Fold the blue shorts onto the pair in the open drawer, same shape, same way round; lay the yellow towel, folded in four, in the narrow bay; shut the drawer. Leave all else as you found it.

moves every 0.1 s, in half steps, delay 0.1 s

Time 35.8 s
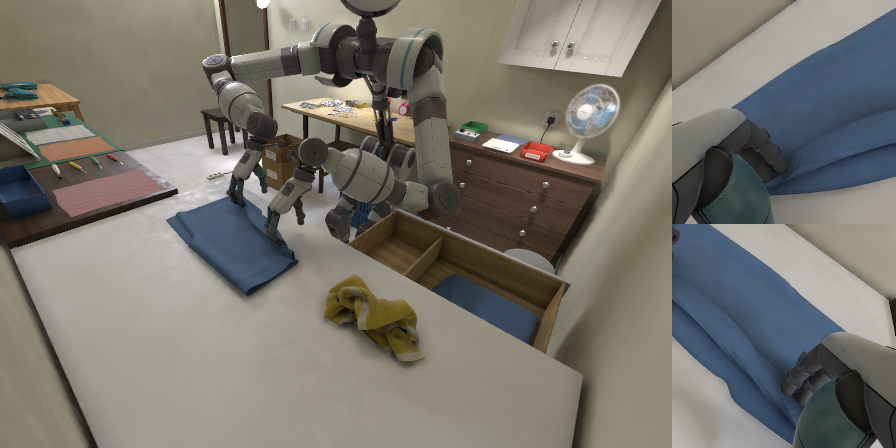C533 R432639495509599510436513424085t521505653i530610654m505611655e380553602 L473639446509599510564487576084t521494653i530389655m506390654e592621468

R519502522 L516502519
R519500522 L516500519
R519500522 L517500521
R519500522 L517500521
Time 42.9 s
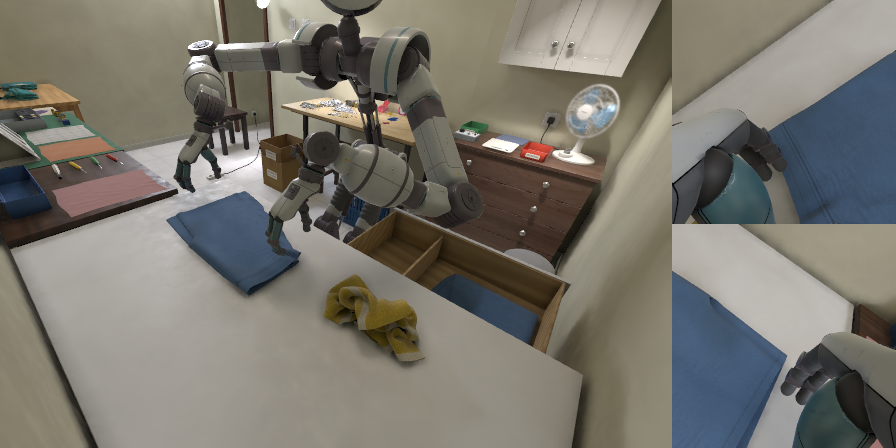C533 R390624493510599511436515424085t521505653i530611654m506611655e364541615 L480626418509599511563485576085t521494653i530389655m506389654e598610445

hold
hold
hold
hold
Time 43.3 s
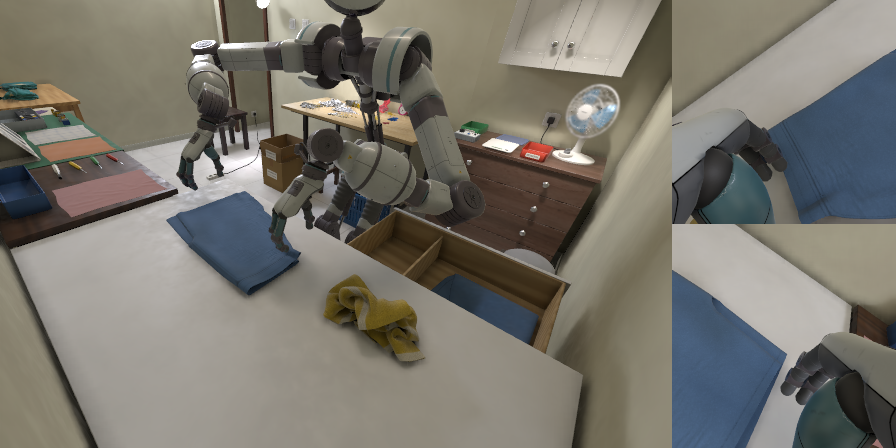C533 R392624494509599511436514424085t521505653i530611654m506611655e365541616 L481625419509599511564486576085t521494653i530389655m506389654e599610446

hold
hold
hold
hold
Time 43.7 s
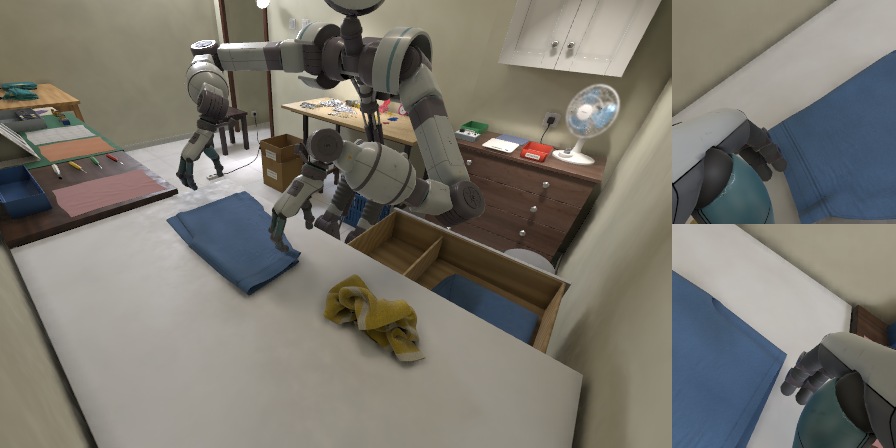C533 R392623494509599511436514424085t521505653i530611654m506611655e365541615 L481625419509599510564486576085t521494653i530389655m506389654e599610446

R502500500
R509502496499500496500
R517504492498500492500
R526506488497502488500
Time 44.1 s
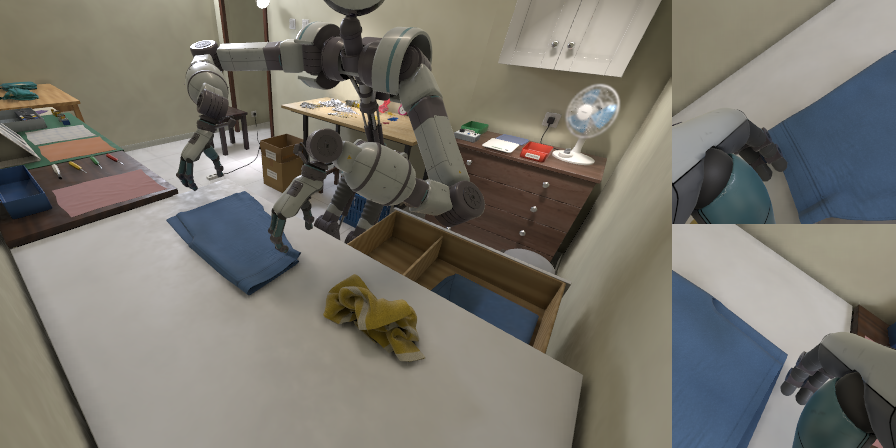C533 R392624494510599510436514424085t521505653i530611654m506611655e365541615 L481625419509599511564486576085t521494653i530389655m506389654e599610446

R535506484496502482500
R545506482495502479500
R554506478494502475500
R564504474493504469500e499510484
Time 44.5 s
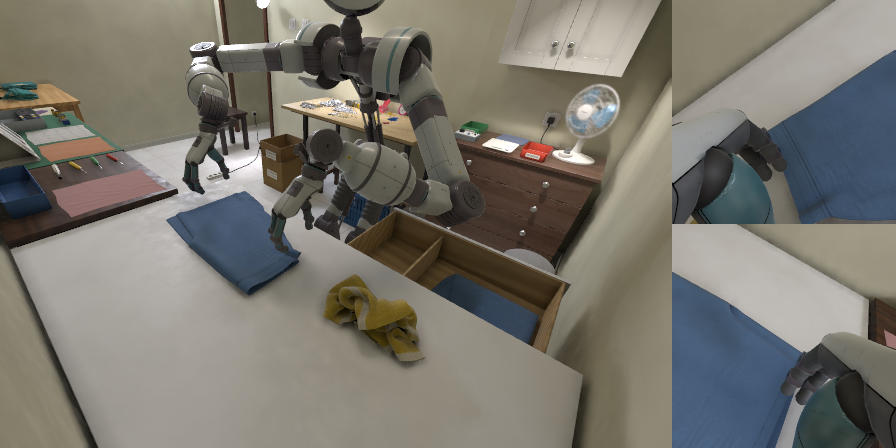C533 R400625490521597508437520425085t521505653i530611654m506611655e364543613 L481625419509599511564486576085t521494653i530389655m506389654e599610446

R573502470492506465500e499510478
R579496466491508461500e500514480
R586492463492508457500e501520475
R591486459491510451500e501524477
